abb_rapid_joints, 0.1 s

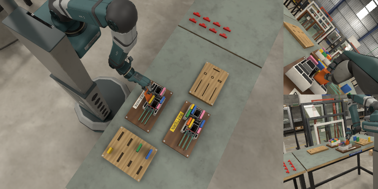R joints 92 59 139 -77 -7, 60 -424 992, -8 -39 -92, 7 -92 38, 6, tips 15 35 124, 20 56 126, 4 56 125. Torso joints 862. Base. Camera -276 -583 1960, 29 17 -94, 54 -84 2
MoveAbsJ [91.5,58.5,138.8,-77.2,-6.6], vmax, fine, tool0;
g_MoveTo 5.9;
Set_thumb [15.0,35.5,124.4];
Set_index [20.2,56.2,125.5];
Set_middle [3.7,56.5,125.4];
Set_torso [861.5];
Set_base [0.0,0.0,0.0];

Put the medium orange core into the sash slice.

MoveAbsJ [91.3,58.6,139.2,-77.4,-6.2], vmax, fine, tool0;
g_MoveTo 0.0;
Set_thumb [16.2,48.5,120.1];
Set_index [20.1,47.0,122.2];
Set_middle [4.1,51.8,123.4];
Set_base [0.1,0.0,0.0];
